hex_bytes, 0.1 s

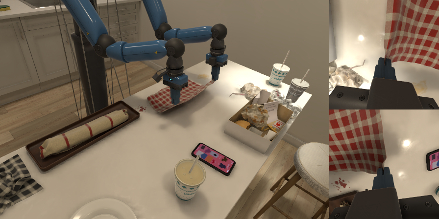R 95 533 727, 13 98 -12, 71 -18 -68, 2. L 308 533 954, 14 98 -13, -72 19 67, 3. Base. Camera 1560, 6 63 78, 100 -9 0

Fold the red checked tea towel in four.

80080E739788803801F618037E073E8867EF804F5A800800800
